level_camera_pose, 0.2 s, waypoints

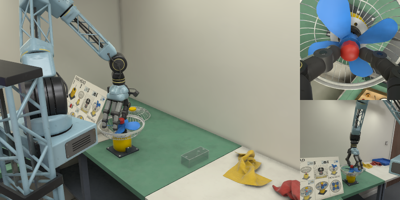R -153 630 1445, 0 100 0, -47 0 -88, 28, tips 0 -27 175, 30 94 177, 0 24 177, -30 95 176. Base. Camera 807, -1 35 94, 100 2 0
R462658611500600500453500412028t500500500i500500500m500500500r500500500 B500500500

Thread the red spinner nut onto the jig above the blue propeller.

R462658611500600500454500411029t500499500i500501500m500501500
